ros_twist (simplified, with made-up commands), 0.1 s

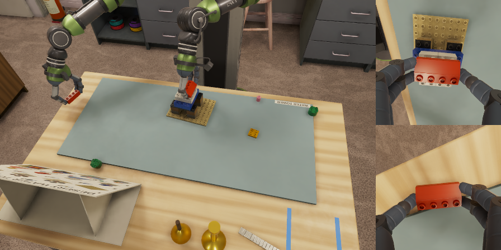R 469 -481 57, 0 0 -100, -96 28 0, 57, tips 0 -37 145, 12 37 147, -12 37 147. L 411 -8 128, -1 0 -100, 99 -12 -1, 57, tips 0 36 144, 12 -38 146, -12 -38 147. Base. Camera 1065 198 816, -57 -20 -80, -24 97 -6

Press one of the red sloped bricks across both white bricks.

right_twist: {linear: {x: 0.000, y: 0.000, z: 0.000}, angular: {x: 0.00, y: 0.00, z: 0.00}}
right_gripper: {position: 0.042}
right_thumb: {thumb_x: 0.000, thumb_y: 0.000, thumb_z: 0.000}
right_index: {index_x: 0.000, index_y: 0.000, index_z: 0.000}
right_middle: {middle_x: 0.000, middle_y: 0.000, middle_z: 0.000}
left_twist: {linear: {x: -0.004, y: 0.002, z: -0.007}, angular: {x: -0.04, y: 0.01, z: -0.01}}
left_gripper: {position: 0.042}
left_thumb: {thumb_x: 0.000, thumb_y: 0.000, thumb_z: 0.000}
left_index: {index_x: 0.000, index_y: 0.000, index_z: 0.000}
left_middle: {middle_x: 0.000, middle_y: 0.000, middle_z: 0.000}
cmd_vel: {linear: {x: 0.000, y: 0.000}, angular: {z: 0.00}}
